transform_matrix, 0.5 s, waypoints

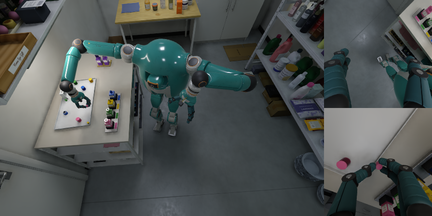R 411 -482 934, -4 3 -100, -90 43 5, 6, tips 0 -12 146, 12 9 147, -12 12 147. L 379 228 1157, 23 -28 -93, -43 -89 16, 126, tips 0 75 145, 12 -74 147, -12 -74 147. Base. Camera 793 305 1874, -48 -21 -85, -32 95 -5
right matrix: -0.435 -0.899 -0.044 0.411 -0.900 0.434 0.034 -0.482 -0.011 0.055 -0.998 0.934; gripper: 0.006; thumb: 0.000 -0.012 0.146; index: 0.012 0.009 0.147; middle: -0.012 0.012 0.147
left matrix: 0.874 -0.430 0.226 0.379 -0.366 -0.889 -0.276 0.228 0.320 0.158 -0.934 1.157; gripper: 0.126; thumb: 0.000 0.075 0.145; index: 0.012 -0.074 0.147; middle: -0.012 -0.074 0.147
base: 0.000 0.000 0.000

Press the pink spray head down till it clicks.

right matrix: -0.010 -0.998 -0.060 0.461 -1.000 0.009 0.023 -0.346 -0.022 0.060 -0.998 0.977; gripper: 0.000; thumb: 0.000 -0.008 0.144; index: 0.012 0.007 0.146; middle: -0.012 0.008 0.146
left matrix: 0.601 -0.740 0.303 0.439 -0.530 -0.652 -0.543 0.097 0.599 0.166 -0.784 1.128
